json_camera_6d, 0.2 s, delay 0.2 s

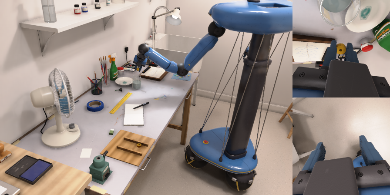R 939 -348 2319, 8 59 81, 82 42 -38, 80. L -64 -223 1986, -20 55 81, -94 -33 -1, 23. Base. Camera 1660, 2 -87 -48
{"right": {"position": [0.939, -0.348, 2.319], "rotation": [0.561, -0.695, 0.450, 0.824, 0.418, -0.381], "gripper": 0.080}, "left": {"position": [-0.064, -0.223, 1.986], "rotation": [-0.268, 0.769, -0.581, -0.942, -0.335, -0.009], "gripper": 0.023}, "base": [0.000, 0.000, 0.000]}

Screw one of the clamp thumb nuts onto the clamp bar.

{"right": {"position": [0.939, -0.348, 2.319], "rotation": [0.561, -0.695, 0.450, 0.824, 0.418, -0.381], "gripper": 0.080}, "left": {"position": [-0.038, -0.233, 2.068], "rotation": [-0.023, 0.709, -0.705, -0.991, -0.111, -0.079], "gripper": 0.000}, "base": [0.000, 0.000, 0.000]}
